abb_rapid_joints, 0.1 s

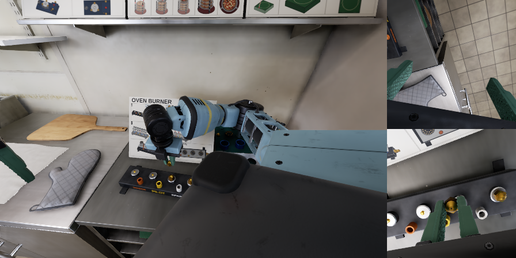R joints 85 61 -66 124 76 -105 -54, 402 -314 122, 6 -15 -99, -92 -38 0, 18. L joints 143 16 -99 90 -57 91 -108, 431 31 339, 0 0 -100, 0 100 0, 110. Torso joints 472. Base. Head -55 36. Camera 120 -72 537, 46 -66 -59, -82 -57 0
T_ROB_R: MoveAbsJ [84.8,61.4,-65.5,124.5,75.6,-105.2,-54.1], vmax, fine, tool0;
T_ROB_R: g_MoveTo 18.0;
T_ROB_L: MoveAbsJ [142.6,15.9,-99.3,90.1,-56.8,91.1,-108.2], vmax, fine, tool0;
T_ROB_L: g_MoveTo 110.0;
Set_torso [471.6];
Set_base [0.0,0.0,0.0];
Set_head [-55.0,36.0];

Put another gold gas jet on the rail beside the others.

T_ROB_R: MoveAbsJ [87.5,53.3,-70.0,117.3,73.3,-104.4,-53.9], vmax, fine, tool0;
T_ROB_R: g_MoveTo 0.1;
T_ROB_L: MoveAbsJ [142.5,15.9,-99.4,90.1,-56.8,91.0,-108.2], vmax, fine, tool0;
Set_base [0.0,-0.1,0.0];
Set_head [-54.9,36.0];
